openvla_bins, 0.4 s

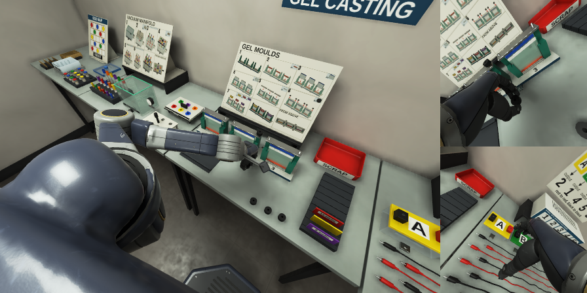R 540 242 337, 0 66 75, 60 -60 53, 96, tips 15 -12 123, 21 106 124, 4 106 125, -13 107 122, -28 104 102. L 105 69 678, 2 63 78, -59 63 -50, 17, tips 14 -28 124, 24 -60 126, 7 -61 124, -10 -40 59, -21 -40 54. Base. Head 37 49. Camera 617, 0 -66 -75

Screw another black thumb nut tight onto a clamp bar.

128 128 128 128 128 128 255 128 128 128 128 128 128 128 128 128 128 128 128 128 128 128 102 47 141 128 128 128 6 128 128 128 128 128 128 128 128 128 128 127 127 128 127 126 128 128 128 128 128
